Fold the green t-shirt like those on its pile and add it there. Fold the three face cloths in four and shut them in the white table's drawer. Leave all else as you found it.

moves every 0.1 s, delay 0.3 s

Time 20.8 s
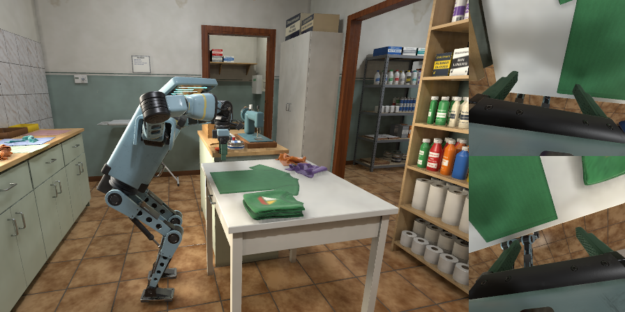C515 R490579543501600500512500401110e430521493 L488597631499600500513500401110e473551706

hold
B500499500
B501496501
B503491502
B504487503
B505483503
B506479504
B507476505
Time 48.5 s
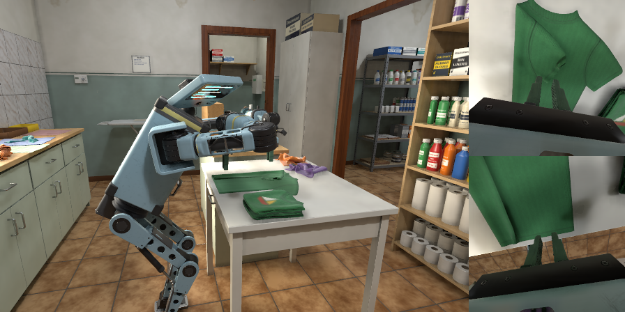C515 R493598555500600500523501403020e528546485 L549598587501600499523499403020e498552645

R525500462499500500500 L480501502
R527500465 L478500501500500501500
R529500471 L476501499
R530500477 L475501497
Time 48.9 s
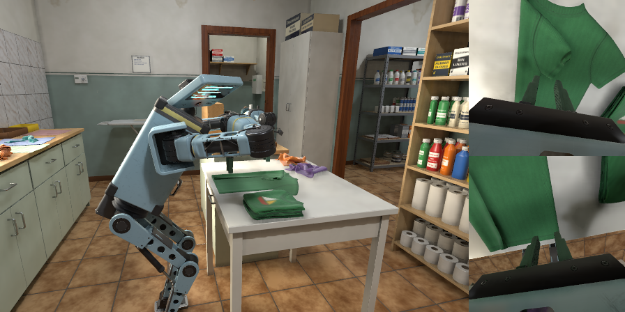C515 R501598540500600501523500403030e522549464 L543598588501600500523500403030e497553651

R532500483e488502482 L474501495
R535501487e492502489 L472501493501500501500
R540501490e496503495 L468503488
R544501492e499502498 L465503482
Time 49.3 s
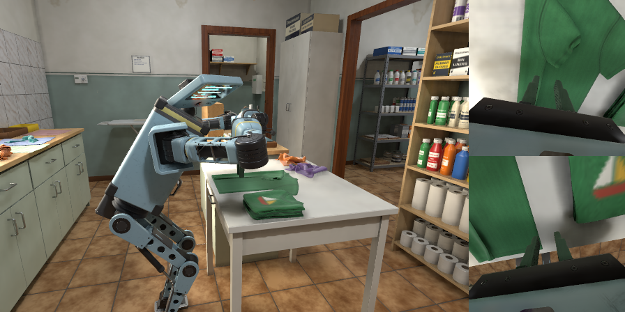C515 R514598528500600500523500403030e514552451 L532598587500600500523500403030e495553655

R546503495 L465504476
R546504497 L465506473
R545504499 L466507472
R541504501 L469507472
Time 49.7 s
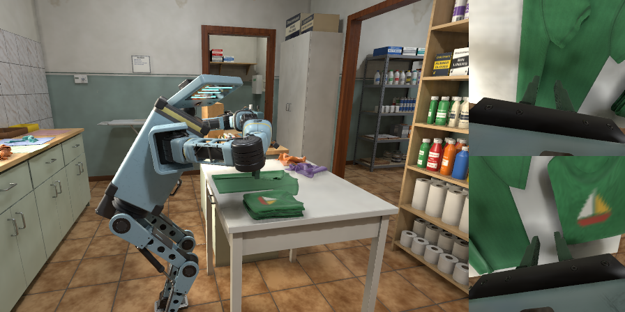C515 R532598523500600500523500403030e514553450 L518599581500600501523501403030e496554653

R536506504 L473507471
R531507508 L477508470
R527510513e511499519 L480510467
R524512517e512502522 L482512464
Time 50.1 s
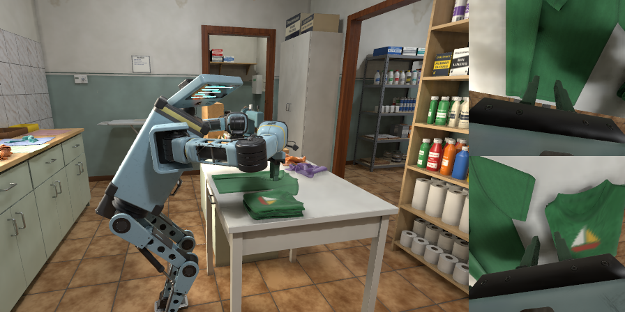C515 R551600523499600499523499403030e517555456 L503602569500600501523501403030e499555643

R522514521e512505524 L484514462
R519516523 L487514462
R514514521 L491512467
R508510516 L494509476
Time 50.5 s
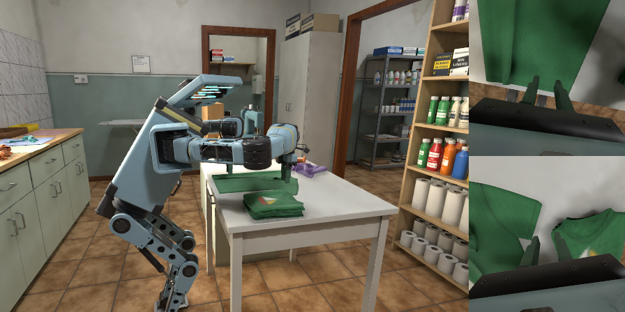C515 R562605528500600499523499403030e523557465 L494607554500600501523501403030e502557628

R504505508 L497505488
R501501503 L499501496
hold
L500500500
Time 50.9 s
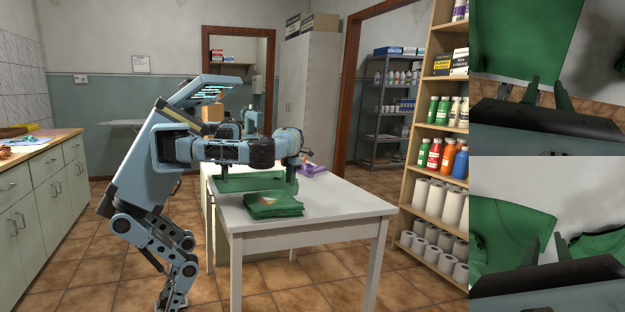C515 R568611536500600499523499403030e526558473 L490611541499600501523501403030e502559617

R500501500 L500501500
R501505499 L499504500
R503509499 L498509499
R505515498501500500500 L497515499499500500500
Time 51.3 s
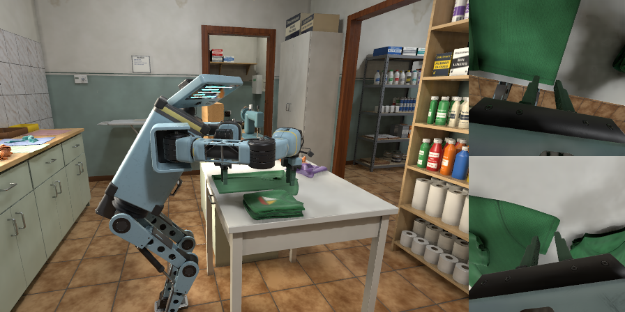C515 R568611537500600499523499403030e526559473 L490611540500600501523501403030e502559617

R506518499 L496518499
R505516498 L497515499
R504512499 L497511498500500499500
L498506499
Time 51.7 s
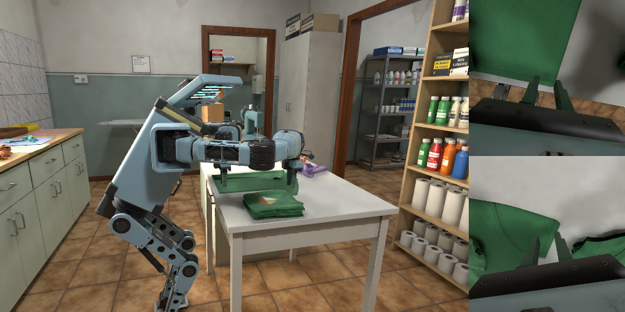C515 R569616536500600500523500403030e526562473 L489616540500600500523500403030e502562617

R500502500
hold
hold
hold
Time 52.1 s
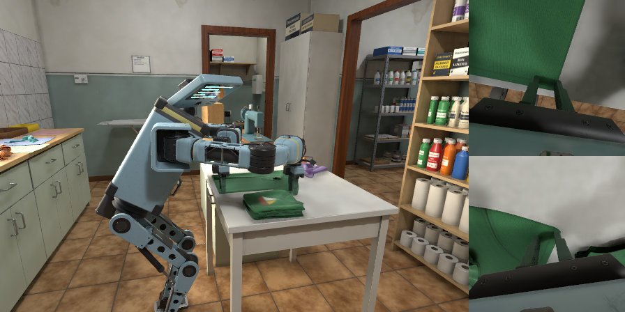C515 R571620536500600500523500403030e526563473 L488620540501600500523500403030e502563616

R500501500 L500501500
R500502500 L500502500
R500503500 L500503500
R500503500 L501503500
R500503500 L501503500
R501504500 L500503500
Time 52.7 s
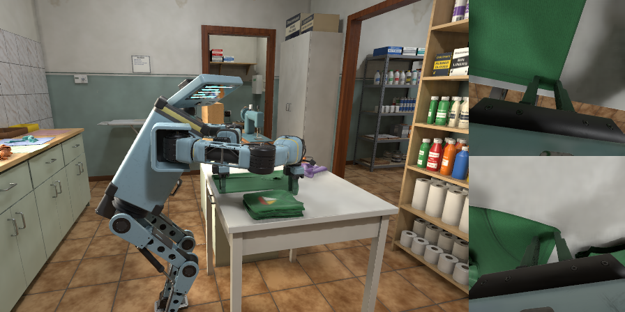C515 R571621536500600500523500403030e526564473 L488621540501600500523500403030e502564616

R501504500 L500503500
R500504500 L500503500
hold
hold
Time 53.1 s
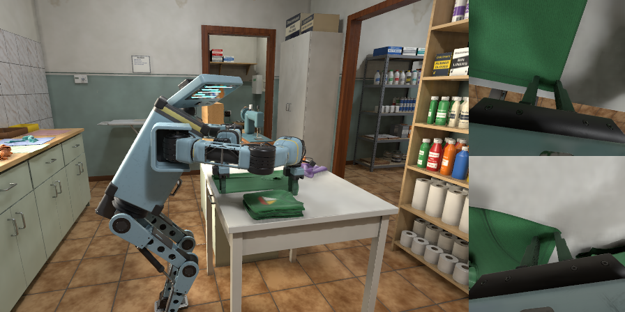C515 R571621536500600500523500403030e526564473 L488622540501600500523500403030e501564616

hold
R500503501501500500497 L500503500500500500497
L500503501
R500503502500500500497 L500503502
R500504503 L500503502499500500497
R499504503500500500497 L500503503
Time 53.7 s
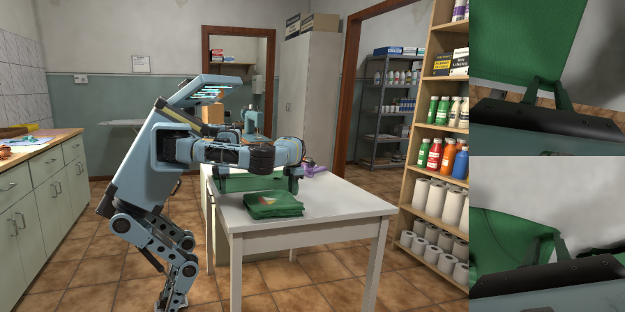C515 R571621536501600500523500403027e526564473 L488622540501600500523500403027e501564616

R499503503 L500502503500500500497
R499503502500500501497 L499503503
R499504503 L499503503500500500497
R499504503501500500497
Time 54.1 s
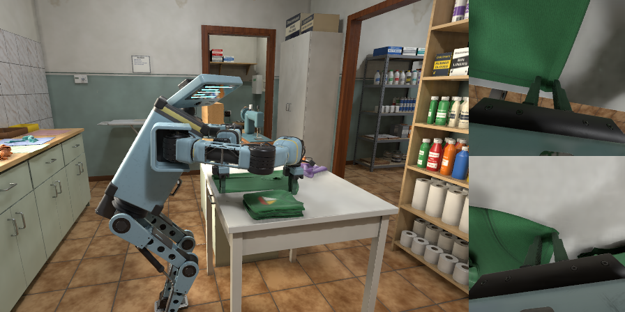C515 R571621537501600500523500403021e526564474 L488622541501600500523500403021e502564617

R499503503 L500503503500500500497
R499503502500500500497
R499504502 L500503502500500500497
R499504501500499501497
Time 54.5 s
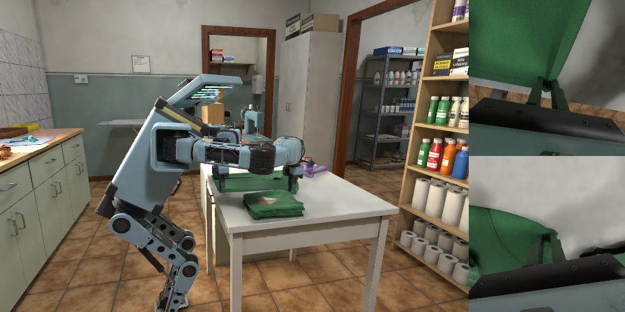C515 R571621538501600500522500403016e526564474 L488622542501600500523500403015e502564618

L501503501500500500497
R500503501500500500497
L500502500500500500497
R500504500500500500497
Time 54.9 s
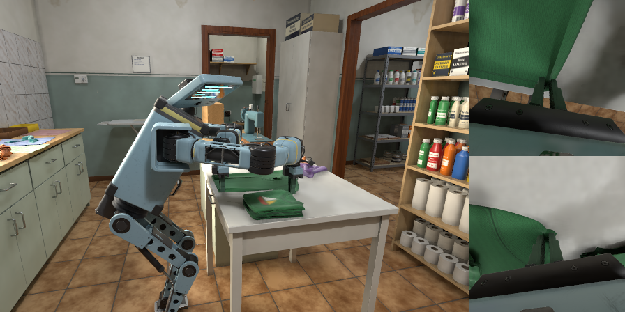C515 R570621538501600500523500403010e526564475 L488622542501600500523500403008e502564618

hold
hold
hold
L501503500500500500507
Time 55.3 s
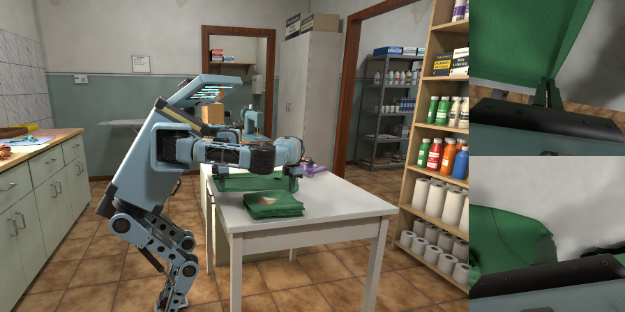C515 R570621538501600500523500403000e526564475 L488622542501600500523500403005e502564618

R500502500 L501502500500500501490
R499499501500500501500 L500501500
R499495502 L500500501
R499490503500501501500 L500498501
R499489503 L500496501
R499491503 L500496501
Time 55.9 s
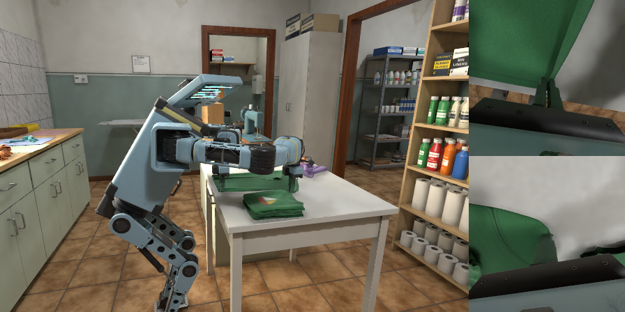C515 R570620538500600500523500403000e526564475 L488622542500600500523500403004e502564619

R500495502
R500498500
hold
hold
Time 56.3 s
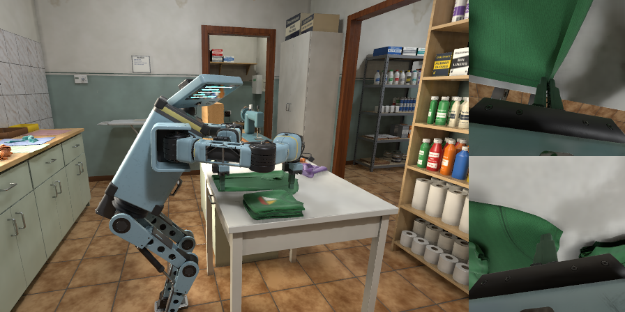C515 R570617540500600500522500403000e527562476 L488621543500600500523500403004e502564619

hold
R498500500500500500534
R496500501
R494501501
R493502500
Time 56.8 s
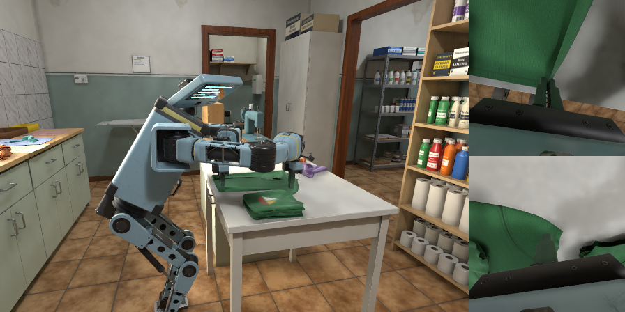C515 R569616540500600500522500403004e527562476 L488621543500600500523500403004e502564619

R494502499
R494503500
R495505500
R496507500
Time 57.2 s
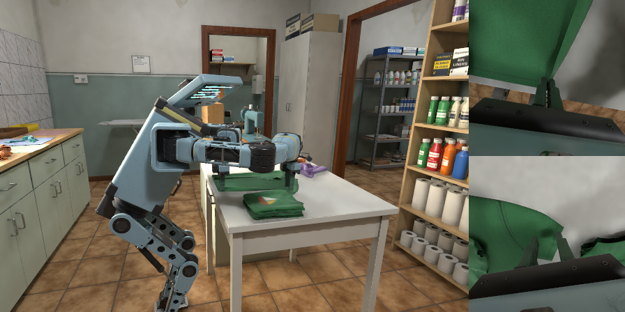C515 R567617540500600500522500403034e526563474 L488621543500600500523500403004e502564619

R497506500
R499504500
R500503500
hold
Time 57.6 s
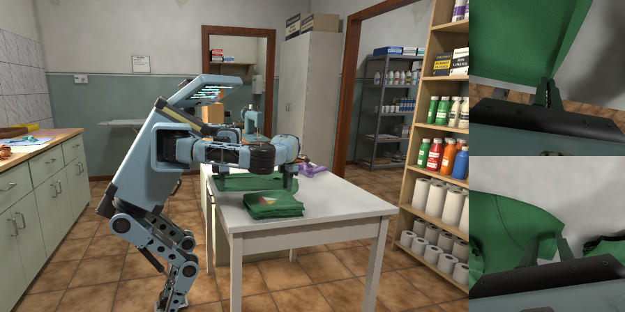C515 R565619540500600500522500403034e526564473 L488621543500600500523500403004e502564619

hold
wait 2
R500502500
R500503500
R500503500
